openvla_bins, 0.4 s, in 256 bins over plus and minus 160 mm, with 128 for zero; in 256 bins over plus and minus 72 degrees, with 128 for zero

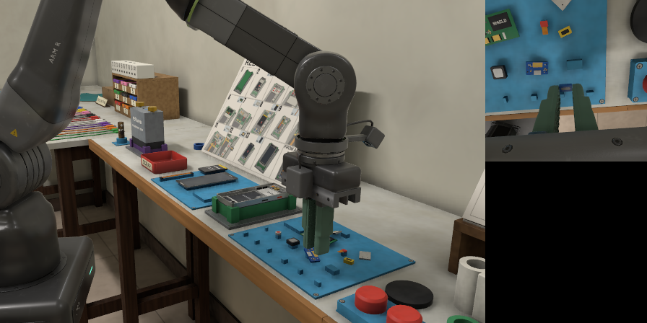R 103 113 663, 0 96 27, 52 23 -82, 13. Camera 333, 0 -96 -27

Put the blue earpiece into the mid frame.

117 94 205 128 128 128 24
